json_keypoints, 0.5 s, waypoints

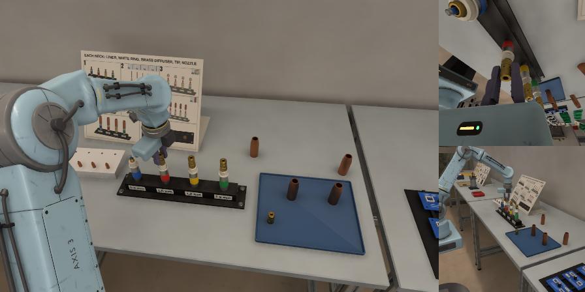R 593 27 145, 0 0 -100, 90 -44 0, 18. Base. Camera 48 -173 717, 71 6 -70, 6 -100 -3
{"arm": {"points": [592.7, 26.7, 264.6, 576.1, 35.4, 144.6, 610.0, 18.8, 144.6]}, "base": [0.0, 0.0, 0.000]}

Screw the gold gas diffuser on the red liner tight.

{"arm": {"points": [582.2, 23.2, 264.5, 583.7, 32.9, 144.5, 582.8, 12.5, 144.6]}, "base": [0.0, -0.1, 0.000]}
